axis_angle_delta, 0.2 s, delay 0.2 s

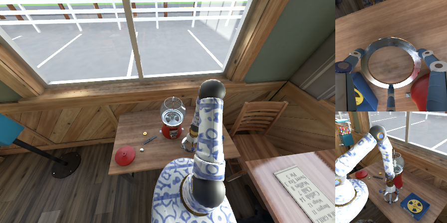R 389 -87 40, 0 0 -100, 71 70 0, 129, tips 0 -74 148, 62 35 147, -63 36 148. Base. Head -7 49. Camera 18 141 883, 66 -8 -75, -12 -99 0

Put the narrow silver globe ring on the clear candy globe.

position: 0.0 0.1 9.2; rotation: -0.03 -0.06 1.00 0.5; gripper: 11.4; thumb: 0.0 1.0 0.2; index: -1.4 -0.8 0.3; middle: 1.5 -0.8 0.3
base: 0.0 0.0 0.0
